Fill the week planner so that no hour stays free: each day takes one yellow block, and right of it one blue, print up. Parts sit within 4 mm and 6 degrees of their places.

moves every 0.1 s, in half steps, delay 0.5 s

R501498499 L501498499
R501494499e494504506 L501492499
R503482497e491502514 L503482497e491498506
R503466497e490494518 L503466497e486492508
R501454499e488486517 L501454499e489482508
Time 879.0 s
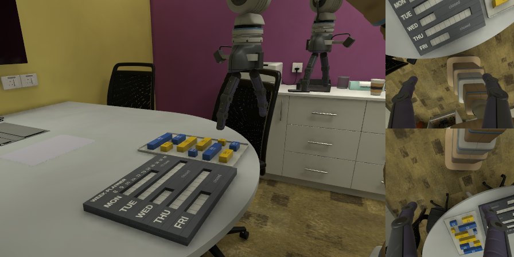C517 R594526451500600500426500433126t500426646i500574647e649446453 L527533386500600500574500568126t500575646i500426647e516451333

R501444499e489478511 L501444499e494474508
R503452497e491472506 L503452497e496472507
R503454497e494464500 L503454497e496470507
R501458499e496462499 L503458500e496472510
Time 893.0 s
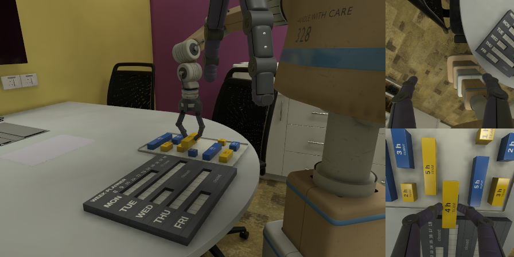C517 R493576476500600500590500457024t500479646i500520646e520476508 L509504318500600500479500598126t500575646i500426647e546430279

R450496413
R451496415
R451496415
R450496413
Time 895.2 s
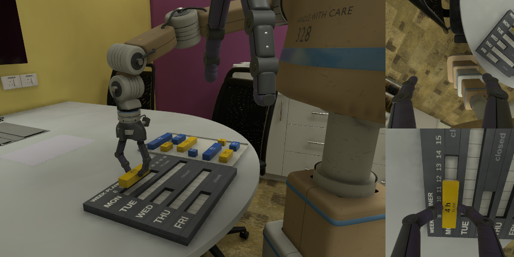C517 R457580417500600500590500457024t500479646i500520646e494483447 L509504317500600500479500598126t500575646i500426647e546430279

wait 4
R504508499
R502518500
R502518500
R504510499500500500500
R504506501
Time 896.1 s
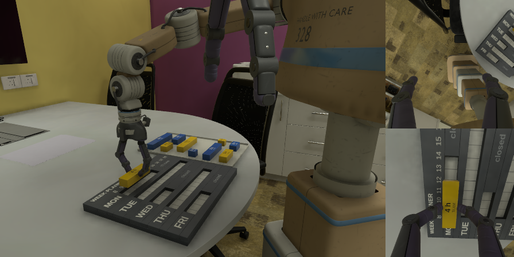C517 R457580417500600500590500457024t500479646i500520646e494483448 L509504317500600500479500598126t500575646i500426647e546430279

R504506501
R504508499
R502508500
R502502500
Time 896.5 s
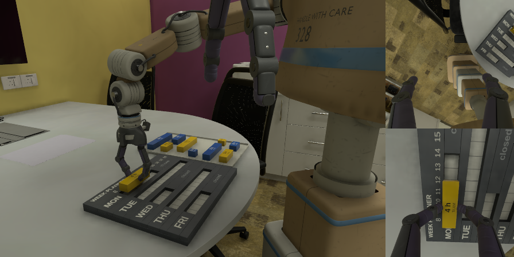C517 R457584417500600500590500457024t500479646i500520646e495486445 L509504317500600500479500598126t500575646i500426647e546430279

hold
R504496501
hold
Rt500513496i500481493
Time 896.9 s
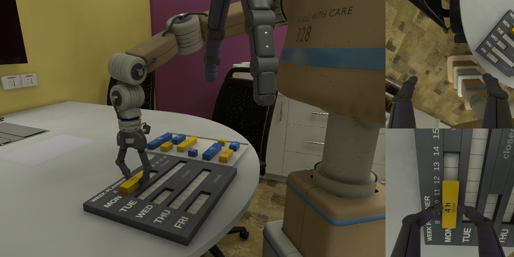C517 R457586417500600500590500457024t500479646i500520646e496488443 L509504317500600500479500598126t500575646i500426647e546430279

R502500501t500504499i500493498
R502502500t500499500i500501500
Rt500497500i500503500
R506496499t500496500i500504500
R508490498
R509482502
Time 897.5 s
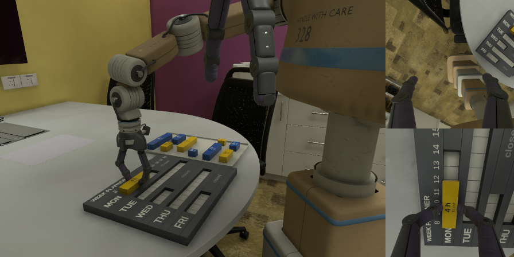C517 R457586417500600500590500457024t500479646i500520646e496488442 L509504317500600500479500598126t500575646i500426647e546430279

R515470511
R524462523i500501500
R543470543t500499500i500501500
R560482562i500501500
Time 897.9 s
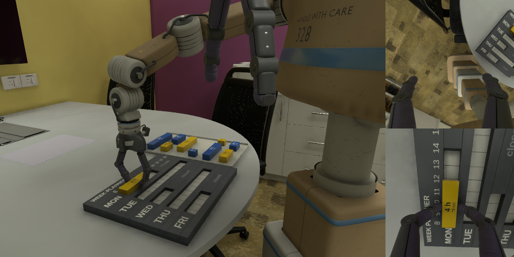C517 R457587416500600500590500457032t500475646i500524647e496488442 L509504317500600500479500598126t500575646i500426647e546430279

R571492573i500501500e509488599
R573498573
R577500574
R580500575
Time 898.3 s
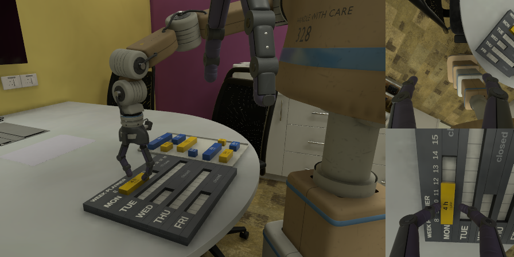C517 R460581419500600500590500457034t500474646i500525647e494484455 L509504317500600500479500598126t500575646i500426647e546430279

R575500574
R577502572
R579502573
R579500572
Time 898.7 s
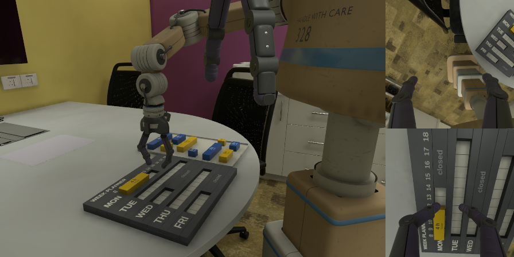C517 R475580435499600500590501456036t500473646i500526647e498482478 L509504317500600500479500598126t500575646i500426647e546430279

R579500572
R579500572
R578500570
R580500567
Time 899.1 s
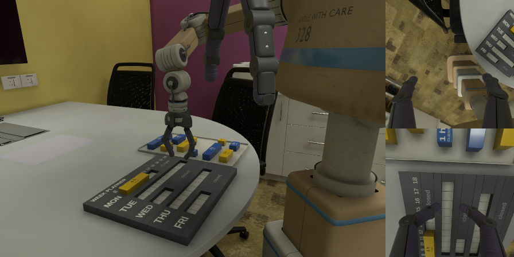C517 R491581451499600500590500456036t500473646i500526647e509482496 L509504318500600500479500598126t500575646i500426647e546430279

R580500567
R580500567
R580500567
R579500565
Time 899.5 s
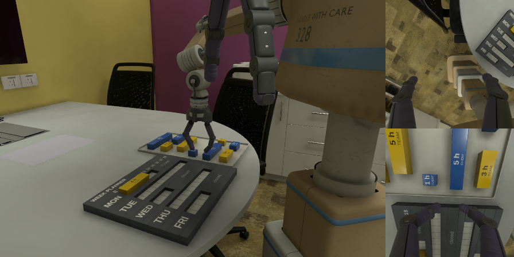C517 R508581467500600500590500457036t500473646i500526647e524480511 L509504318500600500479500598126t500575646i500426647e546430279

R569500557e591472521
R556498544e569478512
R538498528e545484506
R525498519
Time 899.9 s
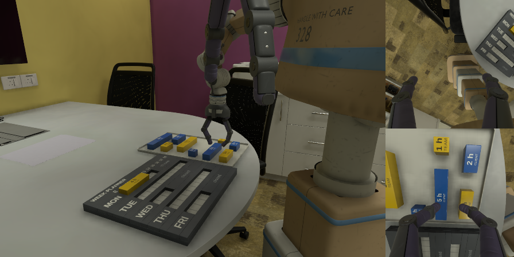C517 R525582482500600500590500457036t500473646i500526647e545475522 L509504318500600500479500598126t500575646i500426647e546430279

R514498509
R509498504
hold
hold
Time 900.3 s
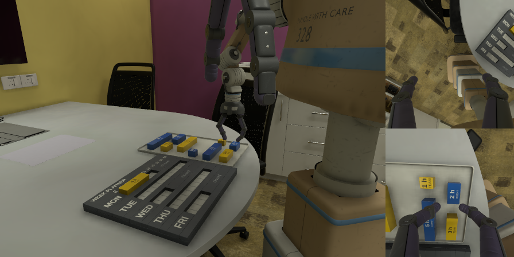C517 R539582494500600500590500457036t500473646i500526647e560470525 L509504318500600500479500598126t500575646i500426647e546430279

hold
hold
hold
R499498496
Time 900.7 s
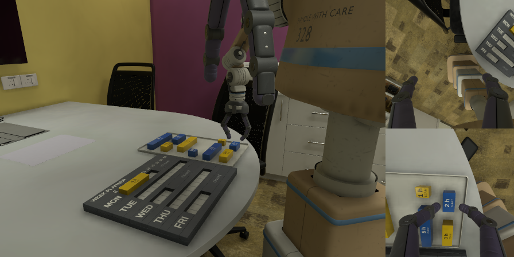C517 R541582496500600500590500457036t500473646i500526647e562469525 L509504318500600500479500598126t500575646i500426647e546430279

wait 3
R500510498498502500500t500498500i500502500
R497522497
R499524496t500498500i500502500e464512496
R501522498e467508498
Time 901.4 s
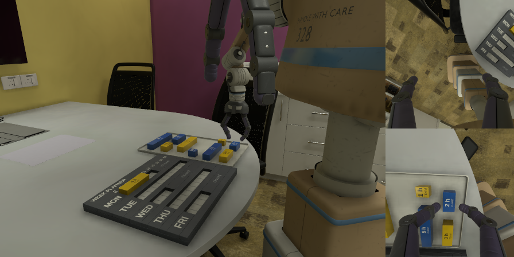C517 R541582496500600500590500457036t500473646i500526647e562469525 L509504318500600500479500598126t500575646i500426647e546430279

R501516498e477508497
R501508498e485506497
hold
hold
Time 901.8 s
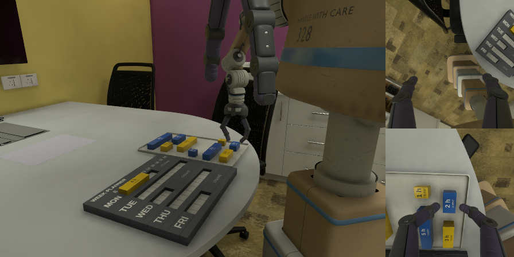C517 R540586495500600499590500456039t500472646i500528647e557471525 L509504318500600500479500598126t500575646i500426647e546430279

hold
Rt500505500i500495500
hold
Rt500505500i500495500
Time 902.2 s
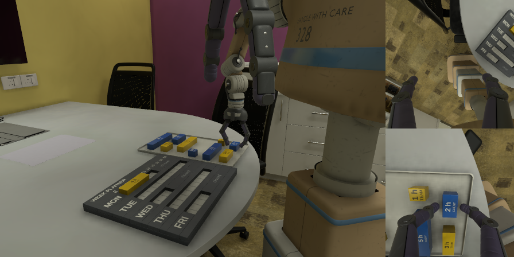C517 R540589495500600499590499456041t500471646i500528647e554472524 L509504318500600500479500598126t500575646i500426647e546430279

Rt500505500i500495500
Rt500505500i500495500
Rt500505500i500495500
Rt500504499i500494498
Rt500510496i500484494
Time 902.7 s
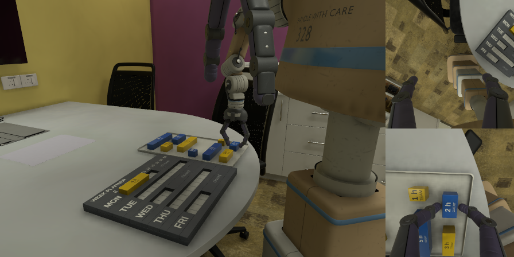C517 R540589495500600499590500456033t500475646i500525647e554472524 L509504318500600500479500598126t500575646i500426647e546430279

Rt500516493i500475489
Rt500517493i500474489
R504490499t500518493i500474489
R501478498t500517493
R496462493
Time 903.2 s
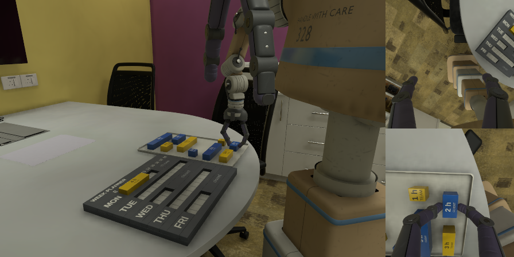C517 R540589495500600499590500456026t500479647i500522647e554472524 L509504318500600500479500598126t500575646i500426647e546430279

R486450483
R466450469
R439462451
R423478436
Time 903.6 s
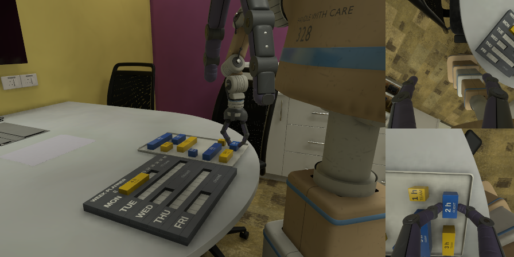C517 R540588495500600499590500456024t500480646i500521646e556471524 L509504318500600500479500598126t500575646i500426647e546430279

R415490430
R417496429
R417496429
R420496431
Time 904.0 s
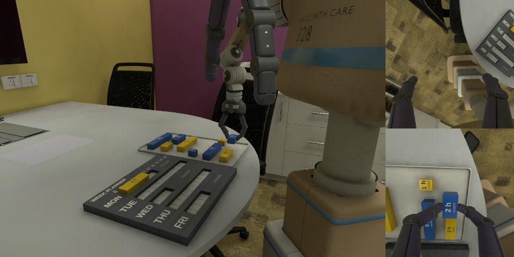C517 R535579490500600499590500456024t500480646i500521646e554471524 L509504318500600500479500598126t500575646i500426647e546430279

R419498429
R417498429
R415496430502498501500e421510427
R417496429e428504425
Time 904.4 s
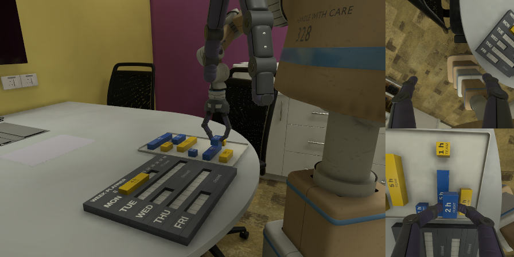C517 R518577477500600499590499456024t500480646i500521646e537477519 L509504318500600500479500598126t500575646i500426647e546430279

R418496431e438504422
R420496433e445504419
R418496431
R425498438
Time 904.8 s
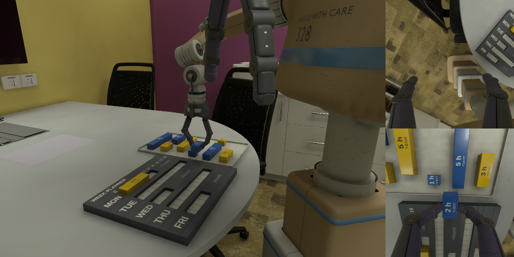C517 R497577460500600499590499456024t500480646i500521646e514483502 L509504318500600500479500598126t500575646i500426647e546430279

R440502447
R458506463
R474508477
R487508489
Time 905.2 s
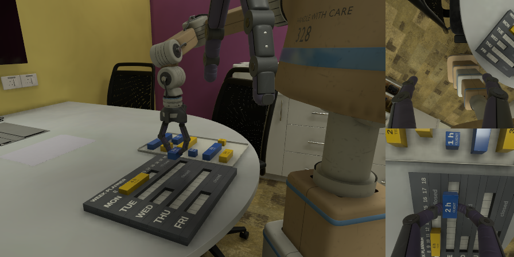C517 R479577446500600500590500456024t500480646i500521646e502484484 L509504318500600500479500598126t500575646i500426647e546430279

R497506497
hold
hold
hold
